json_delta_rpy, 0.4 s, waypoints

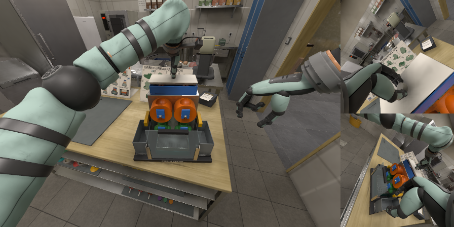R 365 -181 369, 0 0 -100, 71 70 0, 19, tips 13 17 104, 13 62 105, 5 37 62. L 634 5 376, 0 6 -100, -100 -2 0, 15, tips 13 -23 105, 20 -50 105, 6 -50 105. Base. Camera 157 1 548, 78 3 -63, 3 -100 -1

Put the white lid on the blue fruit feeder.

{"right": {"position": {"x": 0.0, "y": 0.6, "z": -0.1}, "rotation": {"roll": -0.1, "pitch": 0.0, "yaw": 0.0}, "thumb": {"thumb_x": 0.2, "thumb_y": 0.0, "thumb_z": 0.0}, "index": {"index_x": 0.0, "index_y": 0.6, "index_z": -0.7}, "middle": {"middle_x": 0.4, "middle_y": 0.2, "middle_z": 0.3}}, "left": {"position": {"x": -0.6, "y": 0.0, "z": -12.5}, "rotation": {"roll": -0.5, "pitch": 1.0, "yaw": 0.0}, "grip": 0.01, "thumb": {"thumb_x": 1.0, "thumb_y": -16.1, "thumb_z": -4.9}, "index": {"index_x": -1.1, "index_y": 5.1, "index_z": -1.8}, "middle": {"middle_x": -1.1, "middle_y": 10.7, "middle_z": -5.7}}, "base": {"forward": 0.1, "left": 0.2, "turn_left": 0.0}}
